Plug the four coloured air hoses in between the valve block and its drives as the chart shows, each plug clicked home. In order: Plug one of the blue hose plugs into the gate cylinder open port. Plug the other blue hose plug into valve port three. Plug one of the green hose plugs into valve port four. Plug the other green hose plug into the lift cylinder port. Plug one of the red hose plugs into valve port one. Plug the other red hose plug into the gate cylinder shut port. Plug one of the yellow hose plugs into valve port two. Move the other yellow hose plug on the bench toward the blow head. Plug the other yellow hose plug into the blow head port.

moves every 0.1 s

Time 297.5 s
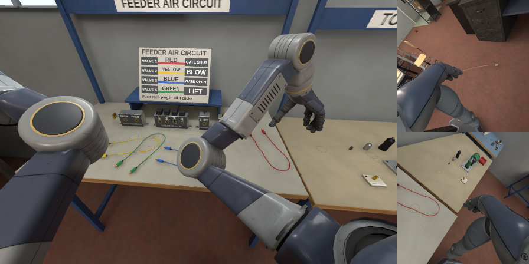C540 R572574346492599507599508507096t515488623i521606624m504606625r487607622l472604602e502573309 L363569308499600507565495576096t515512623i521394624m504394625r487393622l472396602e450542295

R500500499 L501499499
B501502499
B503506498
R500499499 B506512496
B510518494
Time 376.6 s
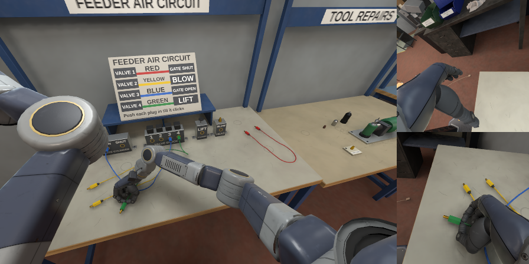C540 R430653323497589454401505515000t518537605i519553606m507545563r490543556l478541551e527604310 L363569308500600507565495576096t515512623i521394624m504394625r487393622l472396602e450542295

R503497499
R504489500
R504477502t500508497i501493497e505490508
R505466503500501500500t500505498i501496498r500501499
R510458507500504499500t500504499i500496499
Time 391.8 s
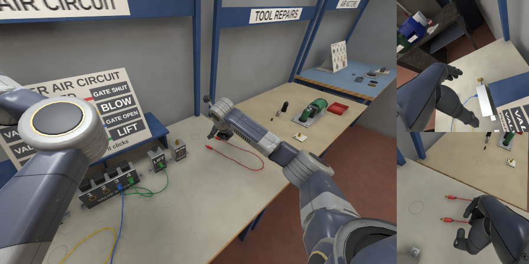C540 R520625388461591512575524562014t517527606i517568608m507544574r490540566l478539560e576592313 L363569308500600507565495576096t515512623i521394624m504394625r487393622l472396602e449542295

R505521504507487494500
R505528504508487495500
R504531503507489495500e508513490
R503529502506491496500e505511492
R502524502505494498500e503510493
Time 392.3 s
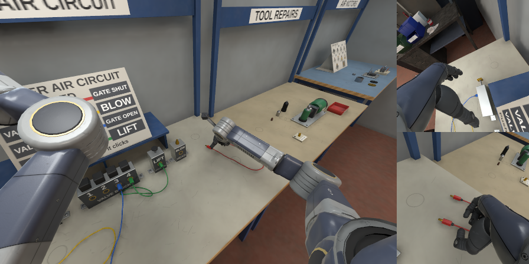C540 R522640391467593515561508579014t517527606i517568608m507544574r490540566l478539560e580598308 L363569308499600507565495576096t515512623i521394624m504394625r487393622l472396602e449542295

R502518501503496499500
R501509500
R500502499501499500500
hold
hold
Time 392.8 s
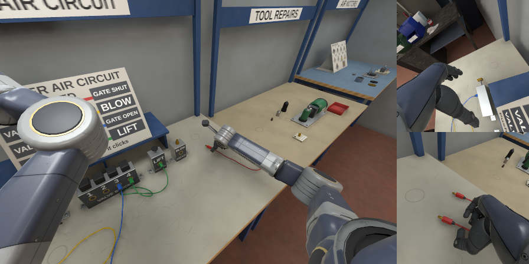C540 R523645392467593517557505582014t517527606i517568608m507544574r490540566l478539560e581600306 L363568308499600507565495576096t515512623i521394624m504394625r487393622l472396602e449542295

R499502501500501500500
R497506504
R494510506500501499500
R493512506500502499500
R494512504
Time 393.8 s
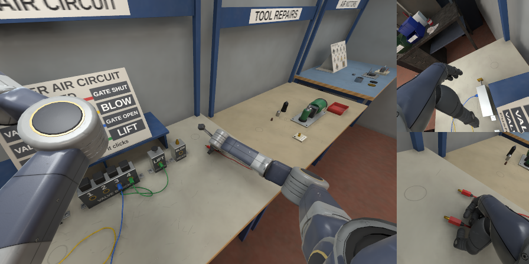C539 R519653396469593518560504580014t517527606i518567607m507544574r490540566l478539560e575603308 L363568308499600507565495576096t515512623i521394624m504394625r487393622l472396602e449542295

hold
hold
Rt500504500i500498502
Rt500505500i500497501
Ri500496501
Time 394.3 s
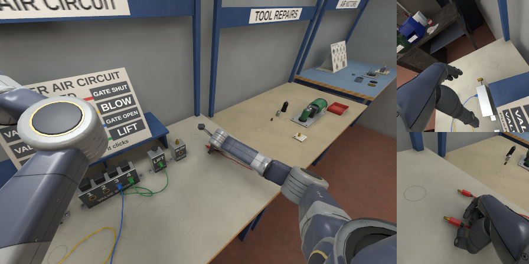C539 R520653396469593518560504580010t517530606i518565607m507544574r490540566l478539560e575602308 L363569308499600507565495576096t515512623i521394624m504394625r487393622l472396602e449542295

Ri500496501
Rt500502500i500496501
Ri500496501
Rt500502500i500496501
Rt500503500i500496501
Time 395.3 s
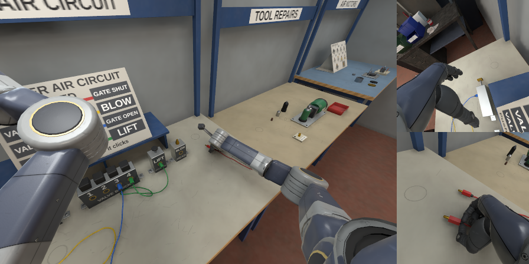C540 R520653396469593518560505580000t517536607i519554608m507544574r490540566l478539560e575602308 L363568308499600507565495576096t515512623i521394624m504394625r487393622l472396602e449542295

Rt501506496i501494496m500500497r500500497l501500497
Rt502510494i502491494
Ri502491495m500500497r500500497l501500497
Rt501509496m500500497r500500497
Rm500500497r500500497l501500498
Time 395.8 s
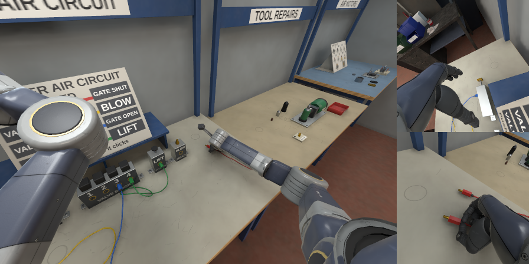C540 R519653396469593518560505580000t518537605i519553606m507544570r490540562l479539556e575602308 L363569308499600507565495576096t515512623i521394624m504394625r487393622l472396602e449542295

Rm500500497r500500497l500500498
R499501498m500500497l500500498
R499496497m500500497r500501497l500500498
R498489496
R497477496t501508496i501493496m500500497r500501498l500501498e502490505
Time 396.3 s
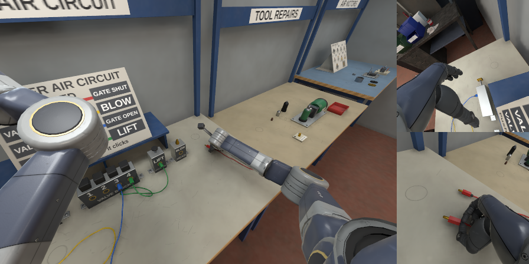C540 R519651395469593517560505580000t518537606i519553607m507544565r490540558l479539553e575602308 L363569308499600507565495576096t515512623i521394624m504394625r487393622l472396602e449542295

R495467494t501505498i501495498m500501498r500501498e503486507
R492460487499501501500t501504499i501496499l500501499e502486507
R488459477498502501500r499501499l500501499e502487506
R484469466497502502500t501505498i501495498r499502500e501493503
R482482457496503503500t501507497i501494497l500501500e499501500
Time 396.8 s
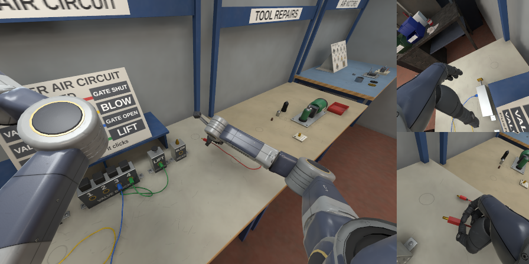C540 R513633386467593516561508579000t518537607i520553608m507545563r490542556l478541551e577596311 L363568308499600507565495576096t515512623i521394624m504394625r487393622l472396602e449542295

R481493451495504504500t501508496i501493496r500501500e497508497
R480500449494504504500t501509495i501492495e494511497
R478502450494504504500t501510495i501491495e492512497
R476502451494504504500t501511494i501490494e486512499
R471503454494505504500e480512501
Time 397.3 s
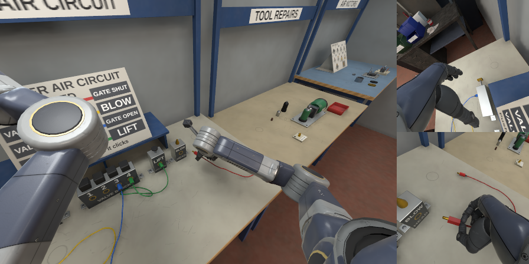C540 R502631360461592510566520572000t517538606i520553608m507545563r490543556l478542551e574601309 L363568308499600507565495576096t515512623i521394624m504394625r487393622l472396602e449542295

R466503457494505505500i501490494e474510504
R461502461494504505500e468508505
R458502466494504505500t502507496i500493496m500500499e464506505
R456502469494505505500t502506497i501494497e461504505
R456502470495505505500t501505498i500495498e461504503
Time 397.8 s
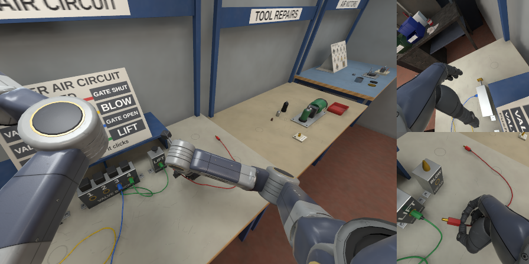C540 R480633340453588505570533563000t517537606i521553608m507545562r490543556l478542551e556606312 L363569308499600507565495576096t515512623i521394624m504394625r487393622l472396602e450542295

R456502470495504506500i499495497e461503500
R456502471495505506500t502507496i500493496e462502498
R456502471495505506500t502508495i501492495e461501496
R456502471495504506500t502509495i502491495e462501494
R457502471495504506500t502510494i502491494e464500492
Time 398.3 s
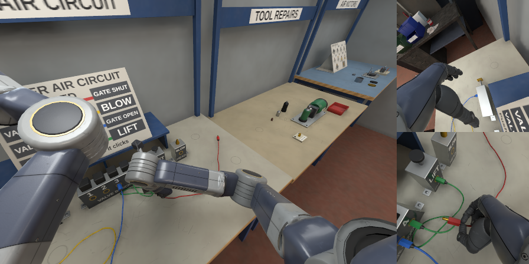C540 R455634324445583501571546553000t516537606i519553608m507545562r490543556l478542551e535606310 L363569308500600507565495576096t515512623i521394624m504394625r487393622l472396602e450542295

R457502470496505507500t502511494i502490494e464498490
R457501470496505507500e465497489
R457501471496505506500e465496487
R457503473496504506500t502510495e467496486
R458506476497504507500t502511494e470496485
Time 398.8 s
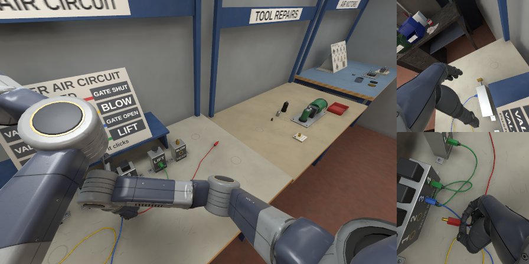C540 R430635309436577501570558542000t517537607i520552608m507545562r490543556l478542551e515605304 L363569308500600507565495576096t515512623i521394624m504394625r487393622l472396602e450542295

R464511483497504506500t502510495i501491495m500500501e476497486
R471513490498503504500t502506497i501494497m500500502
R479513495499502503500t501505498i500496498m500499503r500499502l501499502
R486510498499501503500i500495497m500499504r500499503l501499503
R494506499t501506497
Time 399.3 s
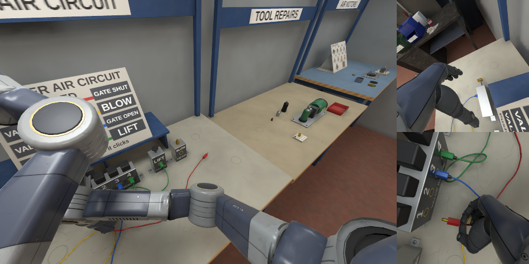C540 R415642304431572501568564536000t516537607i519553609m507544566r490542558l479541553e506604298 L363569308500600507565495576096t515512623i521394624m504394625r487393622l472396602e450542295

Rt502507496i501494496
R501499500m500501499r500500499l500500499
Rt502506497i501495497m500501498r500501498l500501498
R501499500m500500497
R500500502499500499500m500500498r500501498
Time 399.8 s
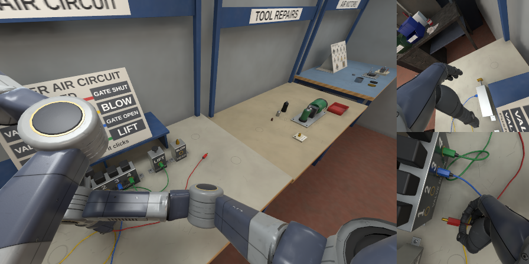C540 R414642304430572501567565536000t517537607i520553608m507545565r490543558l478542552e505604297 L363569308500600507565495576096t515512623i521394624m504394625r487393622l472396602e450542295

R499500505497500498500m500500498l500500499
R497499507496501497500
R496499509495501497500
R496499510494501497500
R497500510495501498500
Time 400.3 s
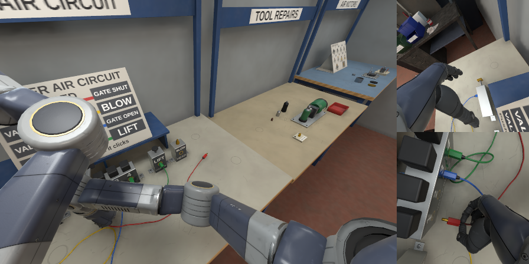C540 R412643308434575496571564530000t517537607i520553608m507545563r490543557l478542551e501599297 L363569308500600507565495576096t515512623i521394624m504394625r487393622l472396602e450542295

R497499507497500499500
R497499505
R497499505
R498500504
R498499503
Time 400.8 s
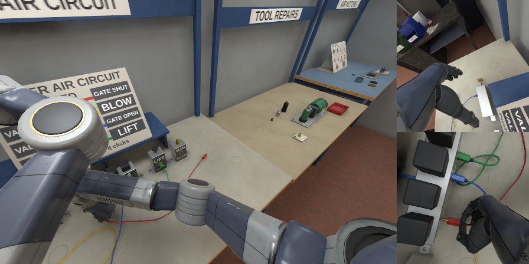C540 R410643312435576494572564528000t517537607i520553608m507545563r490543557l478542551e499596296 L363569308500600507565495576096t515512623i521394624m504394625r487393622l472396602e450542295

R499499503
R499498503
R499499503t502507496i501493496
R499498503502499501500t502508496r500500499
R500498504505498502500t502509496i500492495
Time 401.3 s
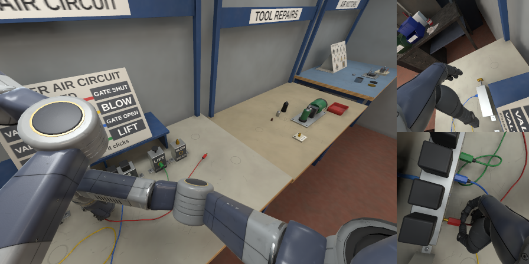C539 R409643313435576494571564529000t517537607i521553608m507545563r490543556l478542551e498596296 L363569308500600507565495576096t515512623i521394624m504394625r487393622l472396602e450542296

R500497504506498502500t502510495i499491494
R501497502505498502500t502511494i500490493
Rt503511494i501489493
Ri499489493
hold
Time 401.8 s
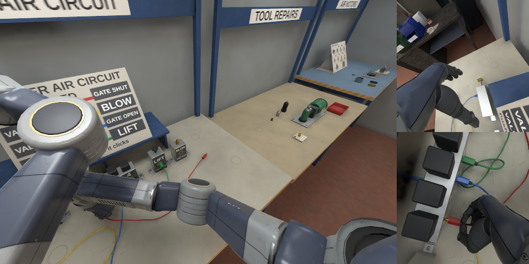C540 R409642314433574497569563535000t516538607i519553608m507545563r490543556l478542551e499597297 L363569308500600507565495576096t515512623i521394624m504394625r487393622l472396602e450542295

R501499501
R501499502
R500499503
R499498504
R498497505
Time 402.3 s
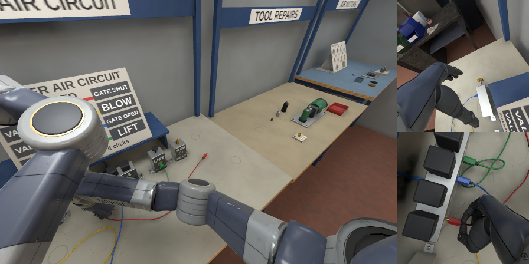C539 R408642314433575496569563535000t515538606i519553608m507545563r490543556l478542551e499597297 L363569309500600507565495576096t515512623i521394624m504394625r487393622l472396602e450542296

R497497507501500501500
R496497509
R495496510
R494496511
R494497509
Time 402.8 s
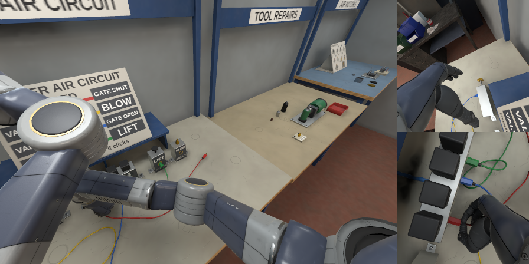C539 R407642316434575496569563535000t515539606i519554608m507545563r490543556l478542551e497595297 L363569309500600507565495576096t515512623i521394624m504394625r487393622l472396602e449542296

R495497510
hold
hold
R498497507
R501498503e502498505
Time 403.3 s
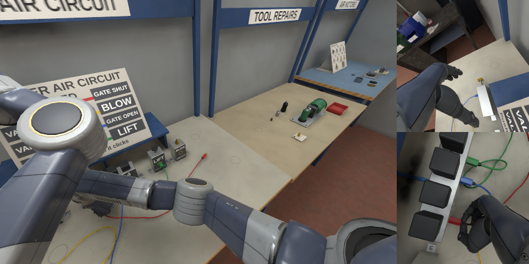C539 R407642316433574496569564535000t515539606i519554608m507545563r490543556l478542551e497595297 L363569309499600507565495576096t515512623i521394624m504394625r487393622l472396602e449542296

R503499500
R505499497
hold
Rt503509495i502490495
Rt503510494i502490494
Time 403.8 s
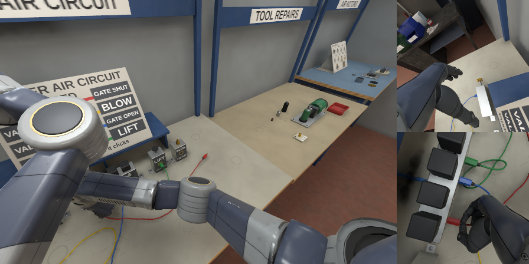C540 R409642314433574497569564535000t516538607i519553608m507545563r490543556l478542551e500596297 L363569308500600507565495576096t515512623i521394624m504394625r487393622l472396602e450542295

Rt503511493i503489493
Ri502490493
R501499500t502506496i501495496m500500502r500499502l501500501
R500499502t501497499i499507499m500499504r500499503l501498505
Rt501490501i498514499m499499509r500498508
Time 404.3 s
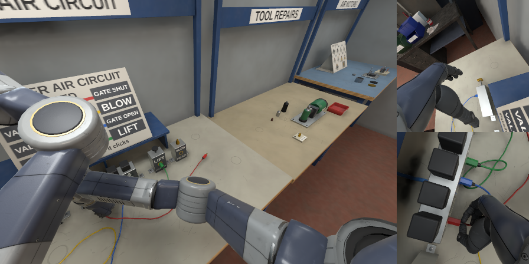C540 R408642315433574497569563536000t516536606i519556607m507544566r490542559l479540554e499596297 L363569308500600507565495576096t515512623i521394624m504394625r487393622l472396602e450542295

R500499501t501489500i498514500m499499505r500499505l500498506
Rt501489500m500500503
R501498499t501494500i500503500m500500504r500500502
R503495496t500499500l501500501
R506490494t500502500r500500502
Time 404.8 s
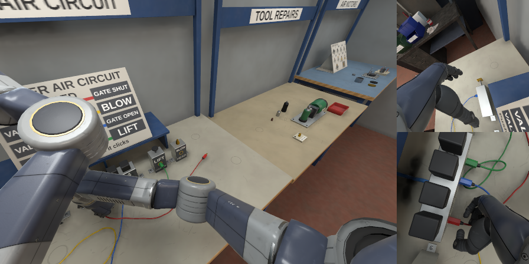C540 R408640315433574497569564535016t517525606i517568608m506543574r490541564l479539559e499595297 L363569308500600507565495576096t515512623i521394624m504394625r487393622l472396602e450542295

R512482491r500500502
R519476490501499499500
R530473494503498496500
R540473498504497495500
R546477504505496494500e525502518
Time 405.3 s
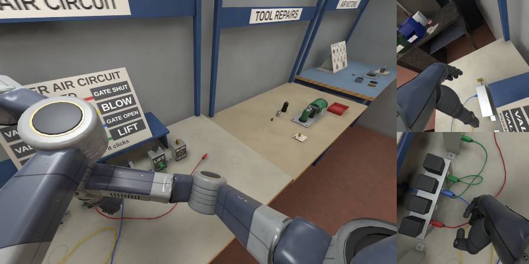C540 R423627312437577499570558541014t517526606i517568608m506543574r490541566l479539559e507597303 L363569308500600507565495576096t515512623i521394624m504394625r487393622l472396602e450542295

R548481508506495493500e527500519
R549484510507495493500e528500517
R549485511507495493500e530500516
R539488508506496494500e524497513
R520494504
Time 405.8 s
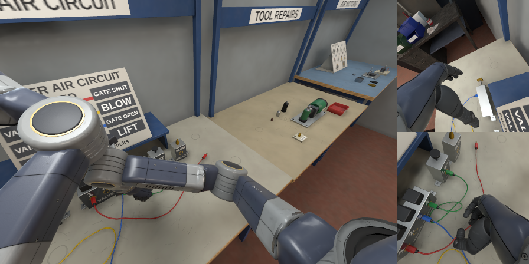C540 R446620317445584503572545552014t517526606i517568608m506543574r490541566l479539559e521598311 L363569308500600507565495576096t515512623i521394624m504394625r487393622l472396602e449542295

R506498501
R501500499500499499500
hold
hold
hold
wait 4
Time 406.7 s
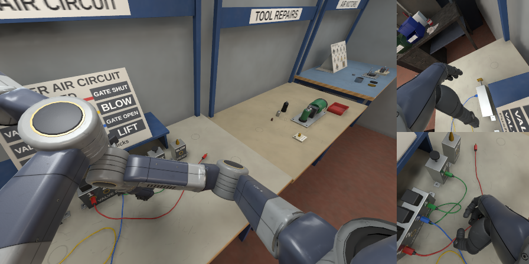C540 R447620317446584503572544553014t517526606i517568608m506543574r490541566l479539559e522597312 L363569308500600507565495576096t515512623i521394624m504394625r487393622l472396602e450542295

B498497500
B493487500
R503499499 B485474500
B478462501
B474455501
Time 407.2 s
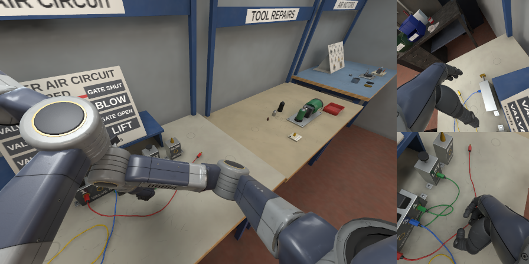C540 R448621317447585503573544553014t517526606i517568608m506543574r490541566l479539559e525597311 L364569308500600506565495576096t515512623i521394624m504394625r487393622l472396602e453541294

B473452500
B474455500
B478462501
B485474501
B493487500
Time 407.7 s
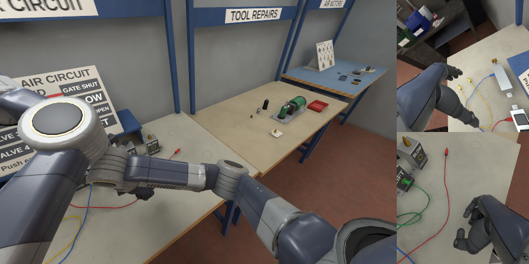C539 R446620318446584503572545553014t517526606i517568608m506543574r490541566l479539559e520597312 L363568309499600507565496576096t515512623i521394624m504394625r487393622l472396602e448542296

hold
hold
hold
hold
hold
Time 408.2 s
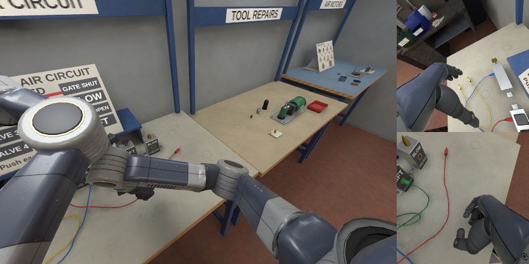C540 R447621317446584503572544553014t517526606i517568608m506543574r490541566l479539559e523597312 L363569308500600507565495576096t515512623i521394624m504394625r487393622l472396602e451542295

hold
hold
hold
hold
hold
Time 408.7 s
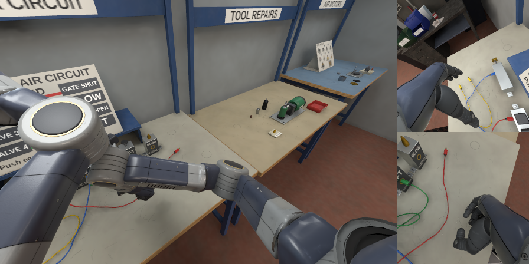C540 R447620317446584503572544553014t517526606i517568608m506543574r490541566l479539559e523597312 L363569308500600507565495576096t515512623i521394624m504394625r487393622l472396602e450542295

Lm500503500
Li498500500m500520498r500513502l500503502
Li496500500m500547483r500540494l502524507
Li495500500m502554459r502560468l506556494
Lm503536455r503548450l507559464
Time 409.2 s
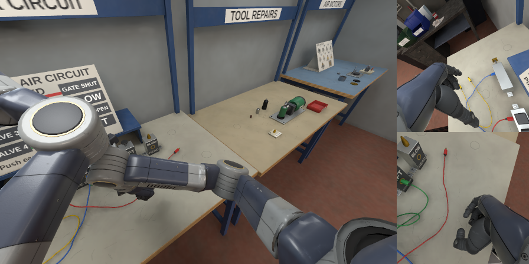C540 R447620317446584503572544553014t517526606i517568608m506543574r490541566l479539559e522597312 L363569308500600507565495576078t515512623i517394624m504443605r487439612l474427609e450542295

Li498500500m502513470r502521455l504535454
Lr501504477l501506469
Lm500501496r500500493l500499487
Lr500500498l500499496
R508500501501499499500e506497504
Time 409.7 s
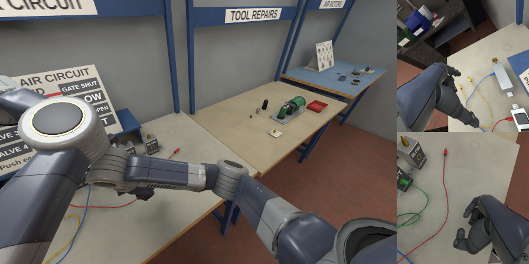C540 R447620317446584503572544553014t517526606i517568608m506543574r490541566l479539559e522597312 L363569308500600507565495576072t515512623i515394624m506457574r490460567l478461561e450542295

R517499504503498498500e516494509 Lr500500499l501500499
R527498507504497497500e524491512 Ll501500499
R535499510506496496500e532490514
R542499512507496495500e538490513
R546499513508495495500e542492510
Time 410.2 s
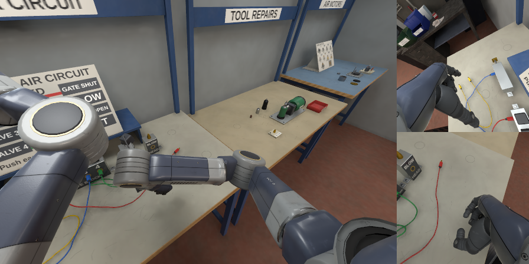C540 R462620322451587508572535561014t517526606i517568608m506543574r490541566l479539559e537593318 L363569308500600507565495576072t515512623i515394624m506457574r490460566l479461560e450542295

R547499513508494495500e548484510
R548500513508495495500e550482507
R548499513508495494500e549488501
R547498512509494495500e550492495
R547496513509494495500e552491491
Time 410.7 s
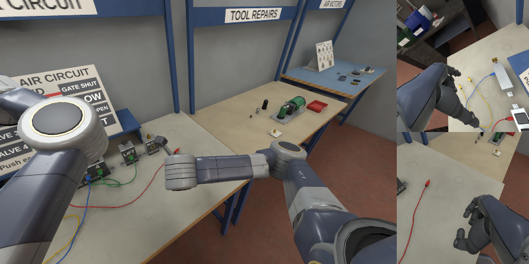C540 R488620330458589517566517573014t517526606i517568608m506543574r490541566l479539559e564586319 L363569308500600507565495576072t515512623i515394624m506457574r490460566l479461560e450542295

R547494513509494495500e553490486
R546491512509494496500e554489480
R545488512509495497500e555485475
R545486512509495497500e556485468
R545485513509494497500e553484460
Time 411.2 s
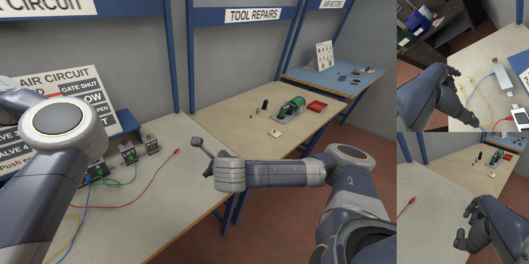C540 R514615337462588528559500581014t517526606i517568608m506543574r490541566l479539559e593580307 L363569308500600507565495576072t515512623i515394624m506457574r490460566l479461560e449542295

R545484512509494497500e552494450
R545484512509494497500e548497442
R544484512509494498500e541493437
R544484512509494498500e532491435
R539486510508495498500e523494441
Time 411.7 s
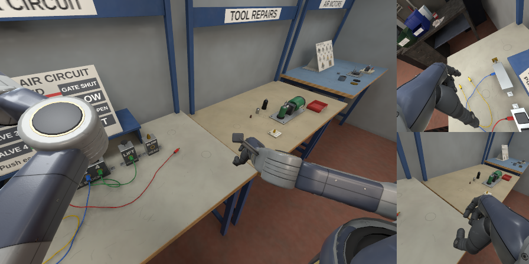C540 R538607345463585537548483586014t517526606i517568608m506543574r490541566l479539559e617575275 L363569308499600507565495576072t515512623i515394624m506457574r490460566l479461560e449542295

R533488508507496499500e514494451
R525490506506496499500
R519493505504497500500
R511495503503498500500
hold
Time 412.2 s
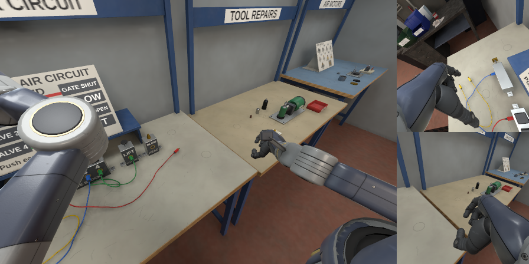C539 R551602349462582543542474587014t517526606i517568608m506543574r490541566l479539559e622572255 L363569309499600507565495576072t515512623i515394624m506457574r490460566l479461560e449542295

R500499499
hold
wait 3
R498500498
hold
hold
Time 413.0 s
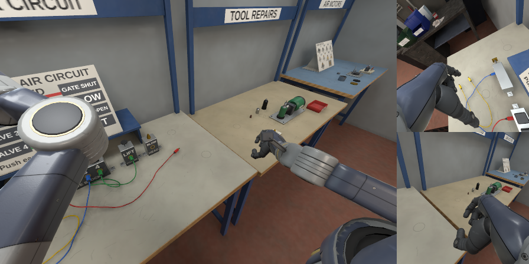C540 R551602349462582543542474587014t517526606i517568608m506543574r490541566l479539559e622573255 L363569309499600507565495576072t515512623i515394624m506457574r490460566l479461560e449542295

L508504502501503501500t500498500i500501500
L518509506501506501500t500490502i500509502
L529514510502509502500t500487501i500512501
L535518512503511503500t500487499i500515496
R500499499 L541520514503513503500t500489493i500512491
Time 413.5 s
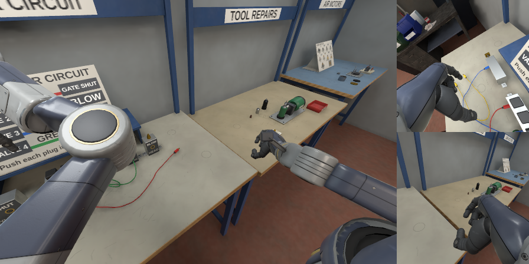C540 R550602349462582543542474587014t517526606i517568608m506543574r490541566l479539559e622573255 L374575313497599510574495567051t515499624i515409624m506457574r490460566l479461560e464545294

L543522515503514503500t500488486i501513483
L543522516504515502500t501490485i501511487
L543523516504515502500t501489489i501510493
L543523516504514502500t501488495i501510499
L543523516504514502500i501505500
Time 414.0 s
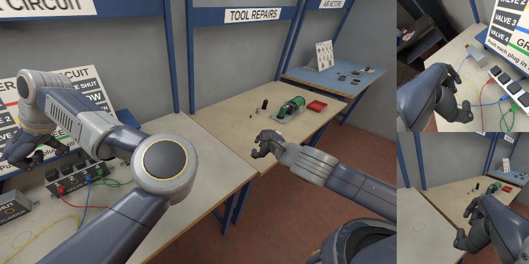C540 R550602349462582543542474587014t517526606i517568608m506543574r490541566l479539559e621573256 L398587323496598518590495544022t517480607i517429608m506457574r490460566l479461560e489552283

L543523517504515501500t500498500i500504500
L542523519504515501500t500501500
L539523522505515501500t500501500e521516480
L536523526505515501500t500498500e516518484
L533524530505514500500t500496498i501505498m500500499r500500499l500500499
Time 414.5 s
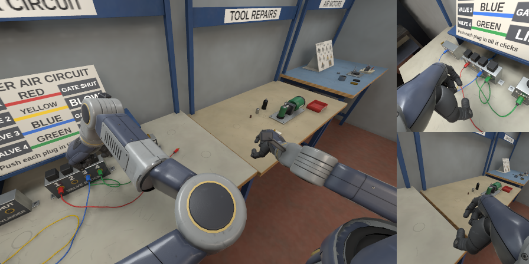C539 R550602349462582543542474587014t517526606i517568608m506543574r490541566l479539559e621573256 L421600335500596526599495516017t517476607i517432608m506457574r490460566l479461560e503561271

L531523533505514500500t500497500i500501500m500500501r500499500l500500499
L529523534505515500500i500499500m500500501r500500501l500500501
L529522535505515500500r500500501l500500501
L528523535505515499500
L528523536505515499500
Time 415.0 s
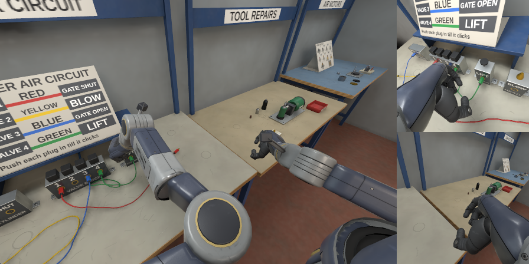C539 R550603349462582543542474587014t517526606i517568608m506543574r490541566l479539559e621574256 L438614354509594533599495488013t517473607i517433608m506457575r490460567l479461560e505568269

L528522536505514499500
L528523535505514499500
L527525533504514498500
L526528531504514498500
L525532528504513498500
